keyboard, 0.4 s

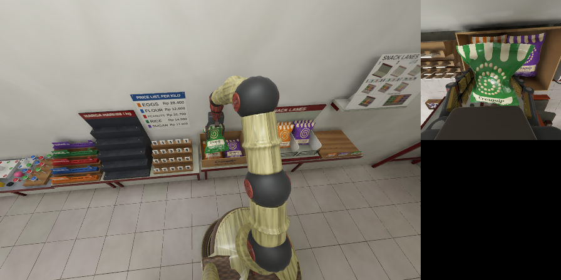R 32 740 592, -2 99 -12, 100 3 9, 83. Base. Head -6 53. Camera 1790, 0 80 60, 100 0 0

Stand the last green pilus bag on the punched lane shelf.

> d72 r33 s28 i13 e2 j8 x1
